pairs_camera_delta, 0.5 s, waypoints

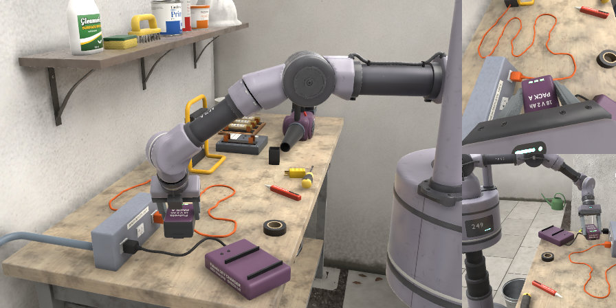R -126 151 1202, 2 59 81, 100 -2 -1, 70. Camera 624, -2 -95 -33

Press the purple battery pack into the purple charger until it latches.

position x=+33 y=-11 z=-42 rotation rx=-8.0 ry=-21.2 rz=-10.5 grip=-10
